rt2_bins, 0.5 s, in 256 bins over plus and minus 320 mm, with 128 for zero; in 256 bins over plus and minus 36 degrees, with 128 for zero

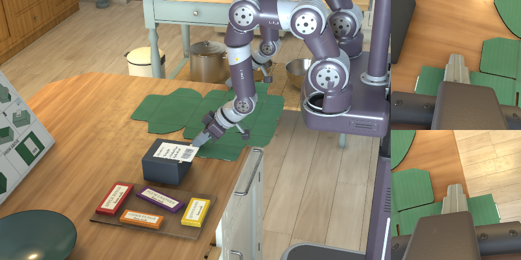R 457 -217 19, 67 -4 -74, -7 -100 0, 0. L 448 212 18, 69 4 -72, 6 -100 0, 0. Base. Camera -76 1658 983, 29 -81 -51, -95 -31 -5

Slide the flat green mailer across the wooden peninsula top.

0 102 126 128 128 128 122 255 110 126 128 128 127 127 255 128 128 128
